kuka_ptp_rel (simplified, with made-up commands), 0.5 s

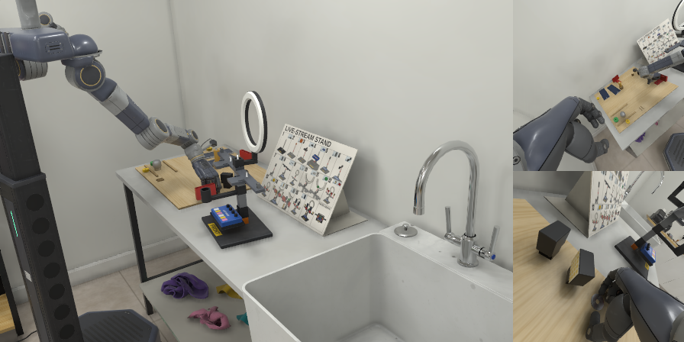R joints 10 40 -61 38 7 -87 130, 509 -241 5, 0 0 -100, -11 -99 0, 20, tips 16 20 106, 18 66 108, 6 44 74, -10 40 66, -21 39 59. L joints 92 80 -48 110 108 -96 0, 348 331 493, -8 -16 -98, -91 42 0, 27, tips 14 -26 124, 24 -68 125, 6 -68 126, -10 -40 66, -21 -39 59. Torso joints 740. Base. Camera -703 -1781 828, 64 68 -36, 70 -71 -8

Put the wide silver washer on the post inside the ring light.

R: GRIP(16.5)
R: SET_index({index_x -0.1, index_y -7.4, index_z -0.7})
L: GRIP(26.9)
